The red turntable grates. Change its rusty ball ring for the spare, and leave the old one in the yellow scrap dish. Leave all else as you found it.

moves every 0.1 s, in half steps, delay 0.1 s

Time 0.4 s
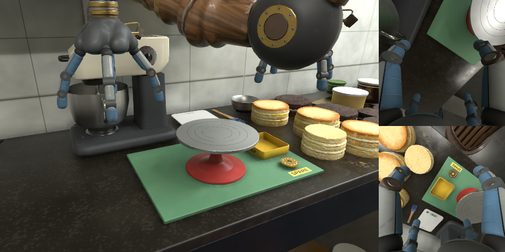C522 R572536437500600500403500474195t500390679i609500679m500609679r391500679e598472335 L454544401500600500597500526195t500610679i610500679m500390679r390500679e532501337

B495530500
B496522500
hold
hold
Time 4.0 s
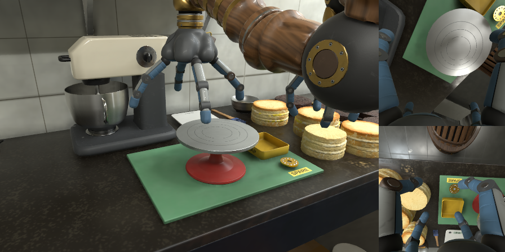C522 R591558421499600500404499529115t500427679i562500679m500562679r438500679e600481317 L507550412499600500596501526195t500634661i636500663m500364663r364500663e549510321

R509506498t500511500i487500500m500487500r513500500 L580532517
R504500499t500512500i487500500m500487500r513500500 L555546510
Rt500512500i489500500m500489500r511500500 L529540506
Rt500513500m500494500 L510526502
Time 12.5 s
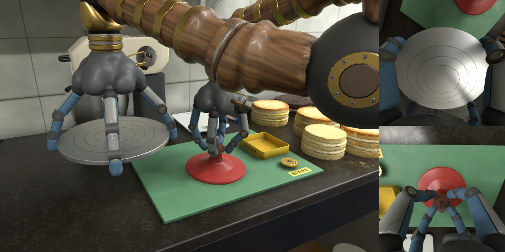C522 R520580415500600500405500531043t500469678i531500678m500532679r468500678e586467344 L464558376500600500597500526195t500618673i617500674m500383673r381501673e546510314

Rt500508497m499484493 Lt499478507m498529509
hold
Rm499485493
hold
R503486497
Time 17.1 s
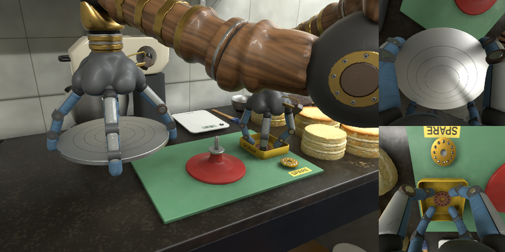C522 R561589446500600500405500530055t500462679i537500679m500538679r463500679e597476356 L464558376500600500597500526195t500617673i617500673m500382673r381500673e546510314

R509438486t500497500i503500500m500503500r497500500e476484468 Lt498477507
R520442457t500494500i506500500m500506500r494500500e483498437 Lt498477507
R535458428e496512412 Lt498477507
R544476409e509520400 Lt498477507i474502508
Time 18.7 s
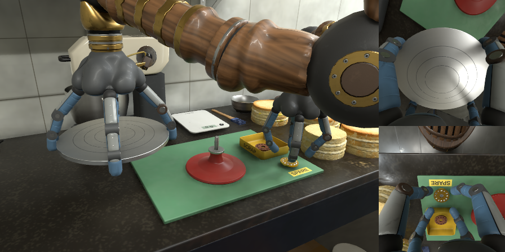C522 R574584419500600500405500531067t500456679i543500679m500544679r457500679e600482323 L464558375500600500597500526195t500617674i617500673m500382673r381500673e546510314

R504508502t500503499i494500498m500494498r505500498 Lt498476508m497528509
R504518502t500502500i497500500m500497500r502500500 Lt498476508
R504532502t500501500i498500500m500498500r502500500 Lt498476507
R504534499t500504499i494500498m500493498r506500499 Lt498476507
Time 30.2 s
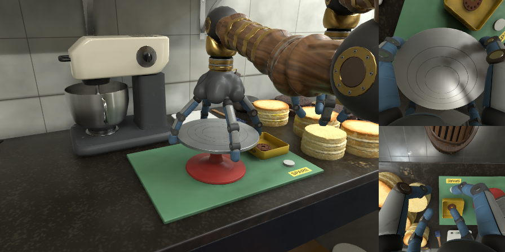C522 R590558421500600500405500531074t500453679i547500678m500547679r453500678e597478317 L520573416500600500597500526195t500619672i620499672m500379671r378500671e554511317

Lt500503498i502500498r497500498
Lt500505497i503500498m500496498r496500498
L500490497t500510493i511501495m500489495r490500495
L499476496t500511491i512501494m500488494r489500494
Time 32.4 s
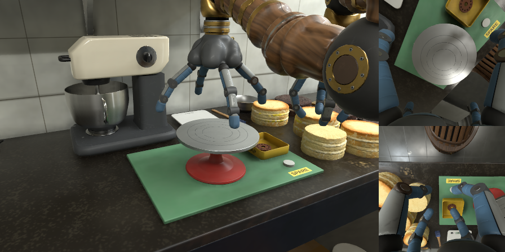C522 R590558421500600500405500531074t500453679i547500678m500547679r453500678e597478317 L517552413500600500597500526195t500635661i635500663m500365663r365500663e552510319

hold
hold
hold
hold
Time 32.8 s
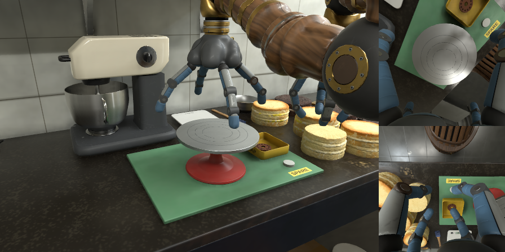C522 R590558421500600500405500531074t500453679i547500678m500547679r453500678e597478317 L516552413500600500597500526195t500635661i635500663m500365663r365500663e552510319

hold
hold
hold
hold
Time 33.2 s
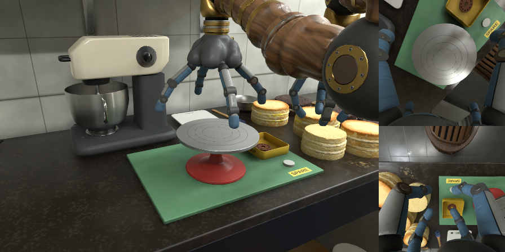C522 R590558421500600500405500531074t500453679i547500678m500547679r453500678e597478317 L516552413500600500597500526195t500635661i635500663m500365663r365500663e552510319

done
